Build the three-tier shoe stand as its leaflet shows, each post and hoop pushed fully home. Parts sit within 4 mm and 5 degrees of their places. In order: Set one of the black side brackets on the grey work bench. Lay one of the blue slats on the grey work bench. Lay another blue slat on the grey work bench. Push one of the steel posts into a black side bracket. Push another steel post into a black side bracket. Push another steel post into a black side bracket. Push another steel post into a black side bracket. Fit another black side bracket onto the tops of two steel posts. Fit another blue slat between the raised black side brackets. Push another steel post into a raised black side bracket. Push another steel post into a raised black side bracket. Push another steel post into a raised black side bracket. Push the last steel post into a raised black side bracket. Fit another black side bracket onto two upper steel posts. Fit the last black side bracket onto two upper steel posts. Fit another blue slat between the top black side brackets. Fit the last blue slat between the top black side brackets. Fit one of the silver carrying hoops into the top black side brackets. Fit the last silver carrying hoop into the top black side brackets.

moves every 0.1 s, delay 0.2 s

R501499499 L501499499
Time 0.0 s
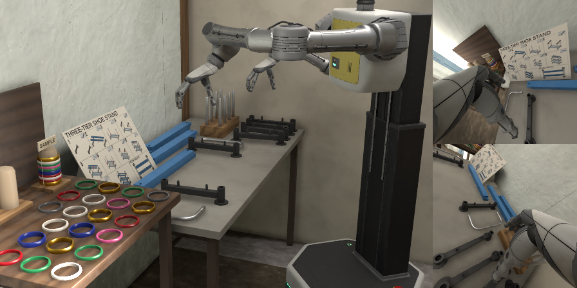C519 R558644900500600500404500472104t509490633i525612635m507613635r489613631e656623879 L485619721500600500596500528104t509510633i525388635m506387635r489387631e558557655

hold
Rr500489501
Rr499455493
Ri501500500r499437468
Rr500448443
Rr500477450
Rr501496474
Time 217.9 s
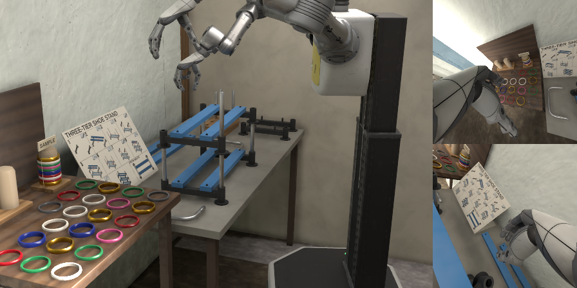C519 R473624809501600500402501482032t515527634i525575635m507575635r489543571e551544881 L475561644514599504596486525104t509510633i525388635m506387635r489387631e563530602

R501501511500505500500
R500506531500512501500
R501509547500517501500
R502510553500519500500e518503511
R503510553500520500500e517502510
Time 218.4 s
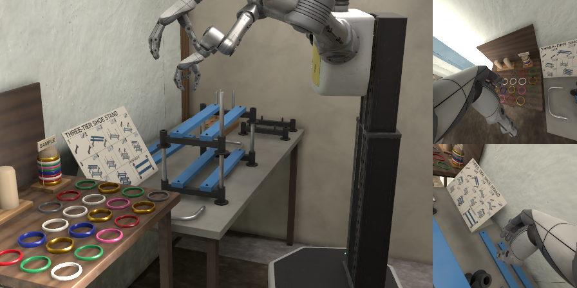C519 R473626817500600500400500494032t515527634i525575635m507575635r489543571e556546885 L475561644514599504596486525104t509510633i525388635m506387635r489387631e563530602

R504509551501519500500e516503509
R507508551501519500500e516502508
R508508551501519500500e518501509
R510507552500519500500e516501507
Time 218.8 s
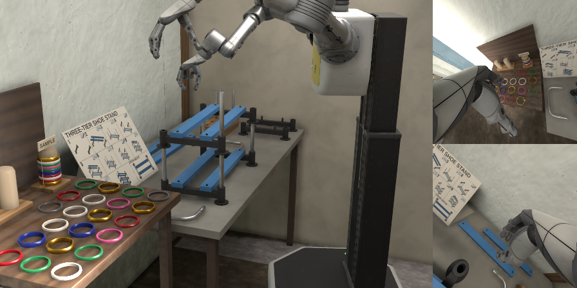C519 R474630840501600500403501522032t515527634i525575635m507575635r489543571e564546889 L475561644514599504596486525104t509510633i525388635m506387635r489387631e563530602

R511507552500519500500e515500506
R513507553501519500500
R515507553501519500500
R516506552500518501500
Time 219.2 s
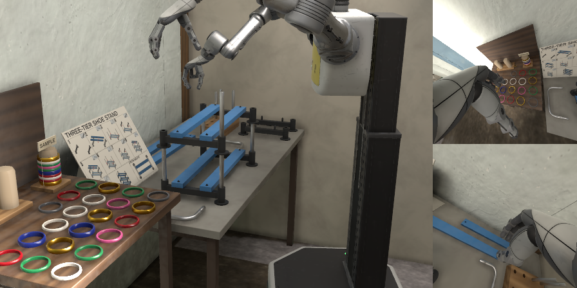C519 R478633862501600499413501549032t515527634i525575635m507575635r489543571e572546893 L475561644514599504596486525104t509510633i525388635m506387635r489387631e563530602

R517506551501517501500
R517506551501517500500
R517506551500517500500e509497502
R517506552500516500500
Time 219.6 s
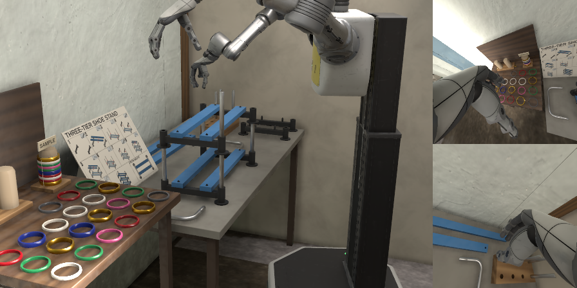C519 R484637885500600500429500570032t515527634i525575635m507575635r489543571e580546895 L475561644514599504596486525104t509510633i525388635m506387635r489387631e563530602

R517506551501515500500
R518507551501514500500
R518508551501514500500
R517509550501513500500
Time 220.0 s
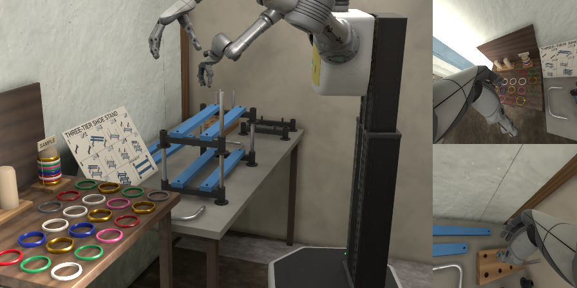C519 R491640907500600499447501585032t515527634i525575635m507575635r489543571e584546896 L475561644514599504596486525104t509510633i525388635m506387635r489387631e563530602

R517510549501512500500
R515510544501510500500e497506500
R513511537501508500500e494505499
R510511528501506500500
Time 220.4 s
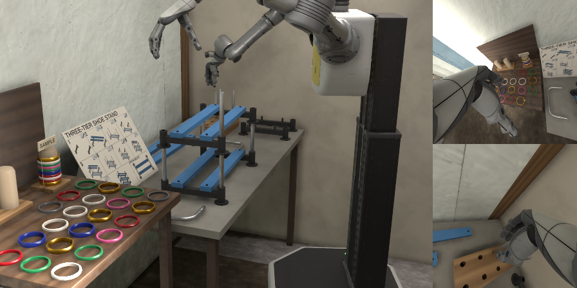C519 R499645931500600499465501594032t515527634i525575635m507575635r489543571e585548897 L475561644514599504596486525104t509510633i525388635m506387635r489387631e563530602

R507511518501504500500
R505508510
R502504504501501501500
hold
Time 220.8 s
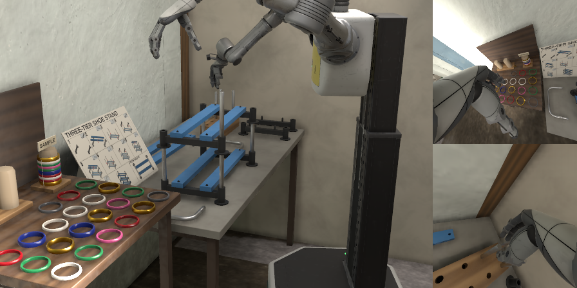C519 R502650940500600500471501596032t515527634i525575635m507575635r489543571e583551897 L475561644514599504596486525104t509510633i525388635m506387635r489387631e563530602

R501499499500500500500
hold
hold
hold
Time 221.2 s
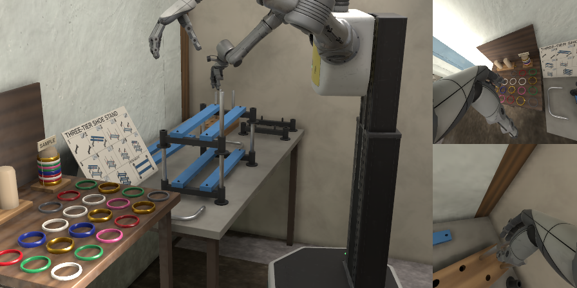C519 R502650941500600500472500596032t515527634i525575635m507575635r489543571e583551897 L475561644514599504596486525104t509510633i525388635m506387635r489387631e563530602

hold
hold
R500499498
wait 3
R501508500
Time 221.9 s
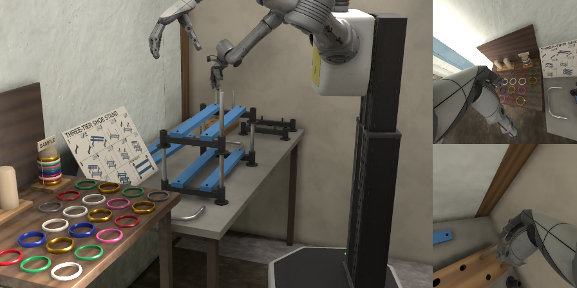C519 R502650940500600500472500596032t515527634i525575635m507575635r489543571e583551897 L475561644514599504596486525104t509510633i525388635m506387635r489387631e563530602

R501519500
R501528499
R501531499
R502533499
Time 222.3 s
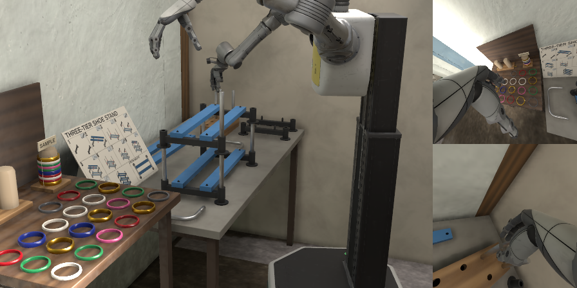C519 R502656940500600500472500596032t515527634i525575635m507575635r489543571e580555896 L475561644514599504596486525104t509510633i525388635m506387635r489387631e563530602

R501532499
R501528499e486520496
R501523499501500501500
R501518500
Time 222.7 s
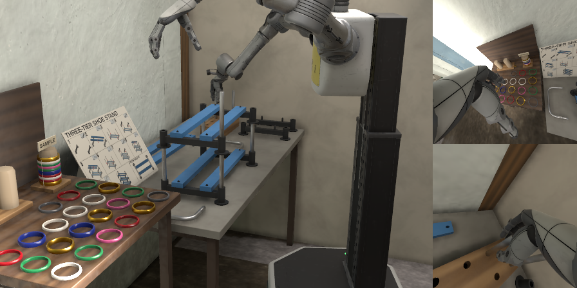C519 R502672940501600500472501596032t515527634i525575635m507575635r489543571e575564895 L475561644514599504596486525104t509510633i525388635m506387635r489387631e563530602

R501514499
R501506499
R501501499
hold
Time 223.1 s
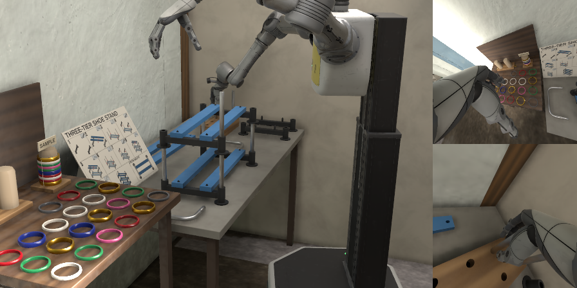C519 R502678940500600500472500596032t515527634i525575635m507575635r489543571e574569894 L475561644514599504596486525104t509510633i525388635m506387635r489387631e563530602

Rt500501500i500498500m500498500
Rt501504500i500495500m500495500
Ri500495500
Rt501504500i500495500m500495500
Rt501503500i500495500m500495500
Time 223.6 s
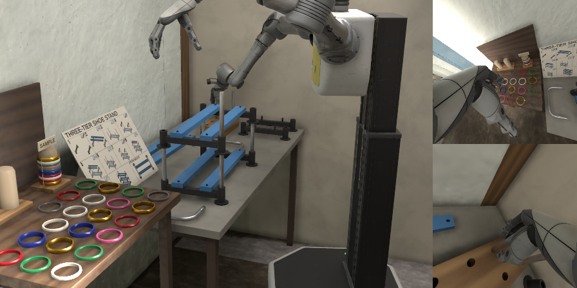C519 R502678940500600500472500596027t515529634i525571636m507571635r489543571e574569894 L475561644514599504596486525104t509510633i525388635m506387635r489387631e563530602

Rt500503500i500495500m500495500
Rt500503500i500495500m500495500
Rt501503500i500495500m500495500
Rt501503500i500494500m500495500
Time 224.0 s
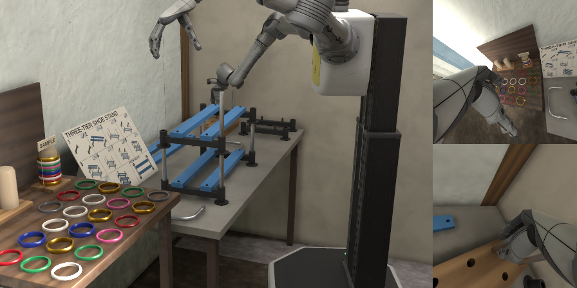C519 R502678940500600500472500596017t516533634i525565636m507565635r489543571e574569894 L475561644514599504596486525104t509510633i525388635m506387635r489387631e563530602

Rt501504501i500494500m500494500
Rt500499500i500494499m500500499
Rt500504499i500498499m499498499
Rt501512496i499497498m499495497r500500498
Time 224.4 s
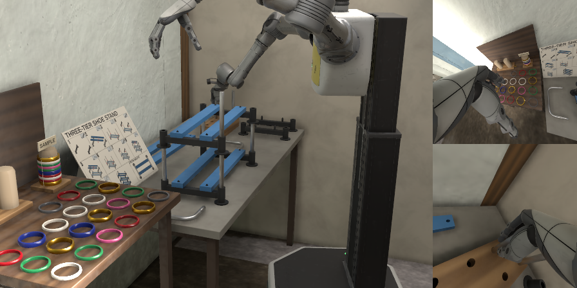C519 R502678940500600500472500596010t516534635i526559636m507561636r489543571e574569894 L475561644514599504596486525104t509510633i525388635m506387635r489387631e563530602

Rt502514496m499494498r500500497
R501498499t501512496i499496498r500500497
R501490499t501511497i499494498m500493497r500500497
R501482500t501511497r500500497
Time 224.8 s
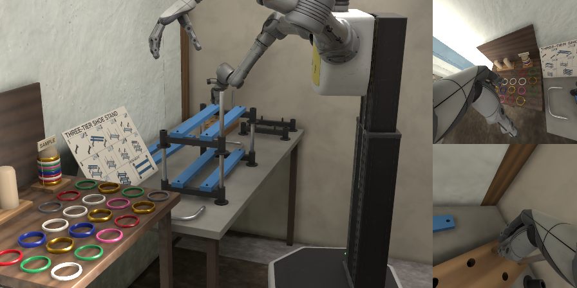C519 R502678940500600500472500596008t516536634i526559635m506561635r489544569e574569894 L475561644514599504596486525104t509510633i525388635m506387635r489387631e563530602

R501476499t501511497i498494498r500500497
R501474500t501511497r500501497
R501476499t501511497r500501497
R501480499t501511496r500501497
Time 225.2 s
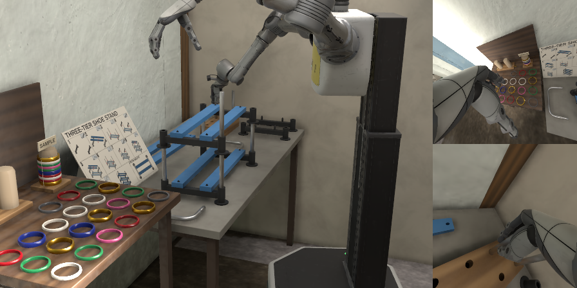C519 R502671940500600500472499596008t516536634i526559635m507560635r489544565e577563896 L475561644514599504596486525104t509510633i525388635m506387635r489387631e563530602

R501488500t501511496r500501497
Rt501511497
Rt501511497r500501499
Rt500512497r500501499
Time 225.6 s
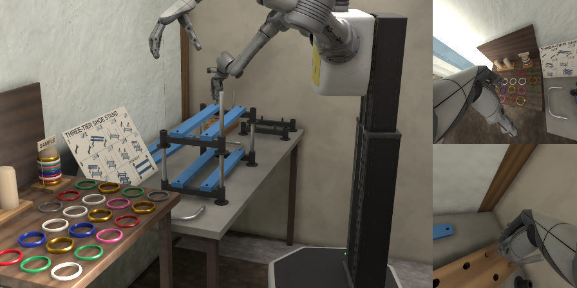C519 R502664940500600500472500596008t516536634i525559635m507560635r489545561e579560896 L475561644514599504596486525104t509510633i525388635m506387635r489387631e563530602

R500498497t500512497
R497495487t500512497
R494491475t500511496e494493498
R491488463t500511496
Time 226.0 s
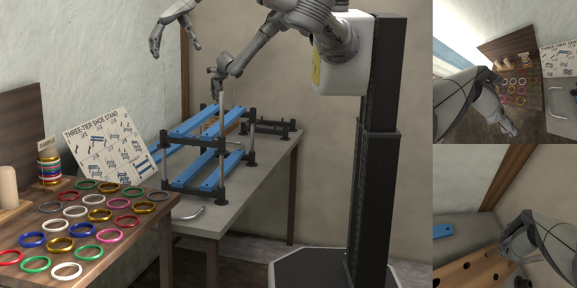C519 R501664938500600500472500596008t516536634i525559635m507560635r489546560e579559896 L475561644514599504596486525104t509510633i525388635m506387635r489387631e563530602

R488487454t500512496
R487487449t500514496i499493498
R486487447500499500500t501516495m499492496
R486488448499497499500t501516495i498492497
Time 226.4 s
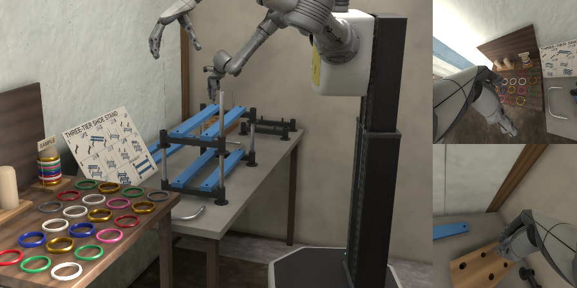C519 R496659920499600501472499596008t516536634i526559635m507560635r489546560e577556895 L475561644514599504596486525104t509510633i525388635m506387635r489387631e563530602

R486488447499497499500t501516495e483497494
R486488446499497500500t500516495e481497493
R485488447500496500500t500516495e479500492
R485488447500496499500t500516495e477503491
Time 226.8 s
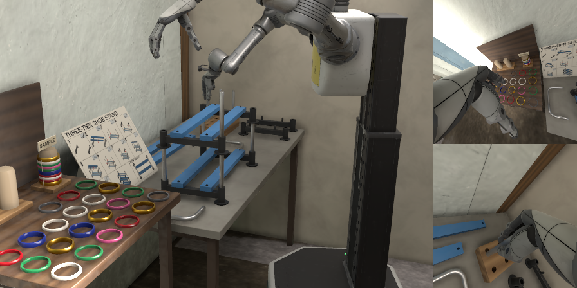C519 R490654898499600500468499595007t516536634i526558635m506560635r489546560e571554893 L475561644514599504596486525104t509510633i525388635m506387635r489387631e563530602

R486488447500496499500t500516495e476501490
R487488447499496500500t500514496i498493498m500493497
R486488447499496500500t500516495i498493497m500492497
R487488448500495500500t500514495m500493497
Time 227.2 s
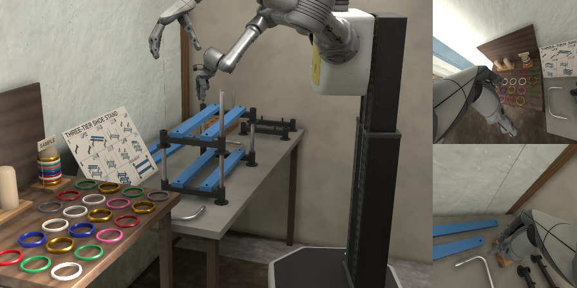C519 R483649872499600500462499592007t516536634i525558636m507560635r489546560e562555889 L475561644514599504596486525104t509510633i525388635m506387635r489387631e563530602

R487488448500495499500t500513496i499494497e470503482
R487488448500495500500t499511497i499495498m500494498e469500480 Le497499502
R488487448500495500500t499513496i499494498m500494497e470500480
R489486447499495500500t499511496i499495498e469500476 L502498500500500500500
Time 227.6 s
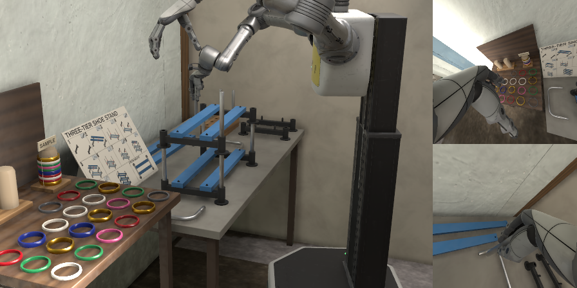C519 R478645853500600501456499590008t516536634i526559635m507560636r489546560e551556883 L475561644514599504596486525104t509510633i525388635m506387635r489387631e563530602

R489488448499495499500t499512496i499494498 L502500500
R489487448500495499500t499512496
R489486448500495500500t499512496
R490486448500495500500t499512496i498495498e471500469
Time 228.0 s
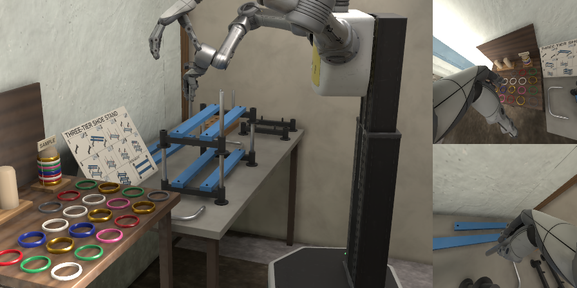C519 R473639830500600500449500586008t516536634i526558635m507560635r489546560e538556873 L475561644514599504596486525104t509510633i525388635m506387635r489387631e563530602

R491487448500495500500t499513496e471496466
R491486447499495500500t499513496
R491485448499495500500t500515496i498494498m499493497
R491486449500495500500t500516495i498493497
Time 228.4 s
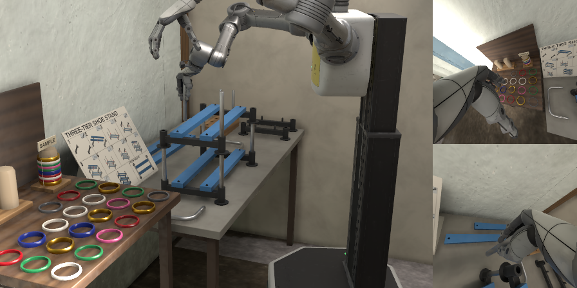C519 R468634807500600500443500582008t516536634i526558635m507560635r489546560e527555859 L475561644514599504596486525104t509510633i525388635m506387635r489387631e563529602

R491485448500495500500t499514496i499494498e477496459
R492485448499495500500t499515495i499492497m500492496e480494460
R493485449499495501500t499516495e482495458
R494485449500495501500t499516495
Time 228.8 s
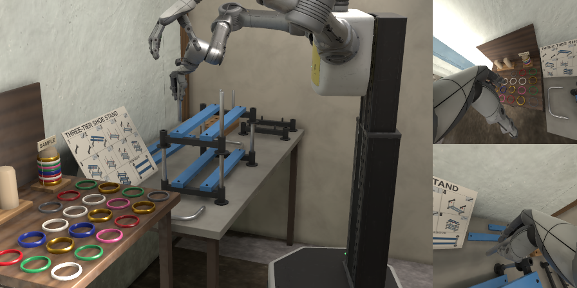C519 R464628784500600500437500578007t516536634i526558635m507560636r489546560e517554842 L475561644514599504596486525104t509510633i525388635m506387635r489387631e563529602

R494484448500496500500t499516495
R494485448500496500500t499516495
R493485448499496501500t499516495e490495452
R494486448499496501500t499516495
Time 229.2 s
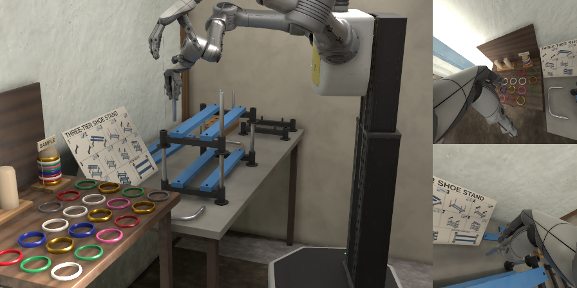C519 R461621759500600501432500573007t516536634i526558635m508560635r489546560e511552824 L475561644514599504596486525104t509510633i525388635m506387635r489387631e563529602

R494486448499497501500t499516495
R494488449500497500500t499516495
R494490451500497500500t499516495
R494492456499498501500t499516495e503499454
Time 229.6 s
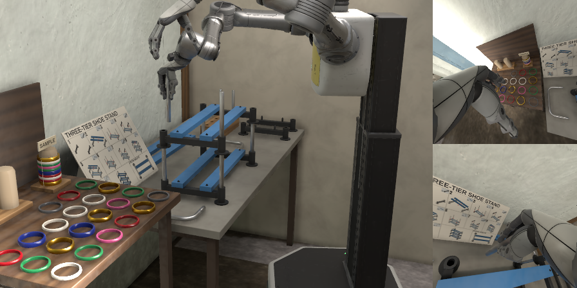C519 R457616736501600501429500570007t516536634i526558635m508560635r489546560e509551803 L475561644514599504596486525104t509510633i525388635m506387635r489387631e563529602

R496496463t499516495
R497500474t500516495
R499504485t500516495
R500503493t500516495
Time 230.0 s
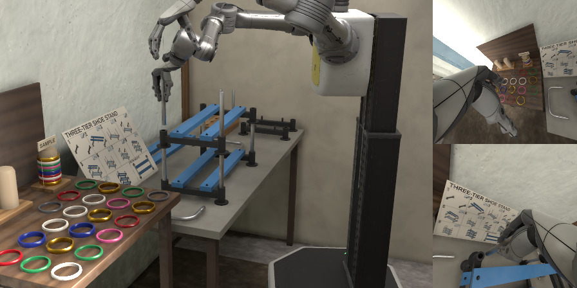C519 R455615721501600500428500569007t516536634i526558635m508560636r489546560e511551786 L475561643514599504596486525104t509510633i525388635m506387635r489387631e563529602

R500501498t500516495
Rt500516495
Rt500516495
Rt500516495
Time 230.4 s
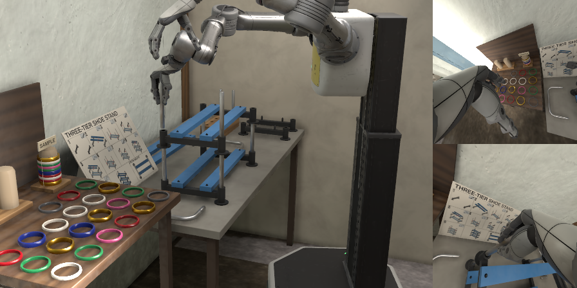C519 R455616720500600500428500569007t516536634i526558635m508560636r489546560e511552783 L475561644514599504596486525104t509510633i525388635m506387635r489387631e563529602

Rt500516495
Rt500516495
Rt500516495
R502499502t500516495
R502499503t500516495
R502499503t500516495
Rt500516495
Rt500516495
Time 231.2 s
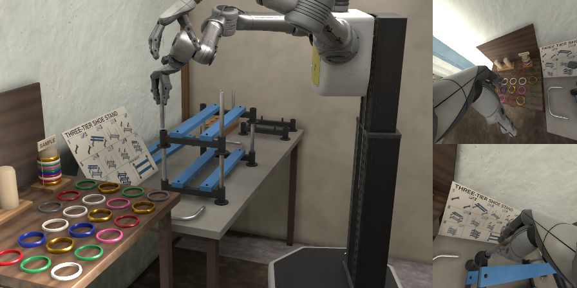C519 R455616720500600500428500569007t516536634i526558635m508560636r489546560e511552784 L475561644514599504596486525104t509510633i525388635m506387635r489387631e563529602

Rt500516495
R502500501t500516495
R503502502t500516495
R503503502t500516495
R503502502t500516495
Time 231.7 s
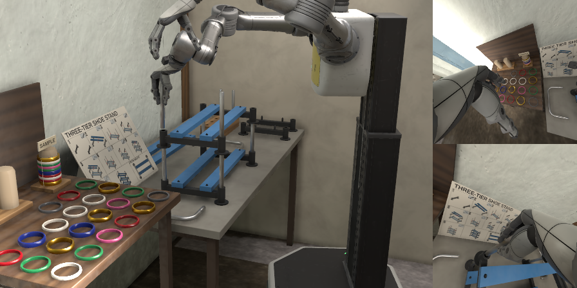C519 R455617720500600500428500569007t516536634i526558635m508560636r489546560e511553784 L475561644514599504596486525104t509510633i525388635m506387635r489387631e563529602

R502501502t500516495
Rt500516495
Rt500516495
Rt500516495
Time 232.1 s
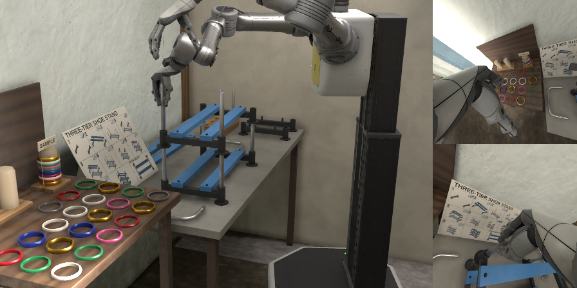C519 R456618721500600500428500569007t516536634i526558635m508560636r489546560e511553785 L475561644514599504596486525104t509510633i525388635m506387635r489387631e563529602

Rt500516495
Rt500516495
R501499501t500516495
R501500500t500516495
R502502500t500516495
R502503501t500516495
R502503502t500516495
R501502501t500516495
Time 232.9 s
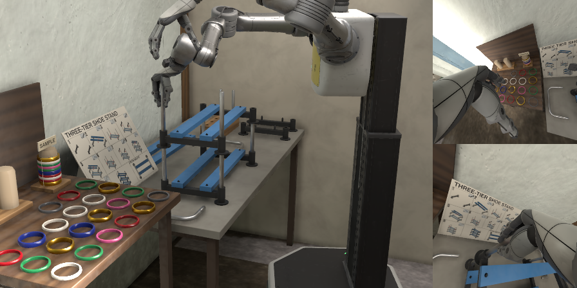C519 R456619720500600500428500569007t516536634i526558635m508560636r489546560e511554784 L475561644514599504596486525104t509510633i525388635m506387635r489387631e563529602

Rt500516495
Rt500516495
Rt500516494
Rt500516494
R502500502t500516495
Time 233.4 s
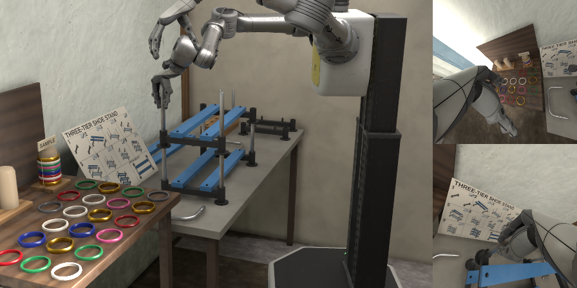C519 R456620720500600500428500569007t516536634i526558635m508560635r489546560e511555784 L475561644514599504596486525104t509510633i525388635m506387635r489387631e563529602

R501504501t500516495
R501507500t500516495
R501508499t500516495
R501509500t500516495
R501509500t500516495
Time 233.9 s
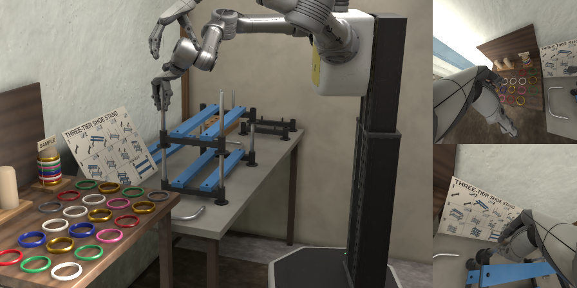C519 R456624720500600500428500569007t516536634i526558635m508560635r489546560e511557783 L475561644514599504596486525104t509510633i525388635m506387635r489387631e563529602

R502507500t500516495
Rt500516495
Rt500516494
Rt500516494
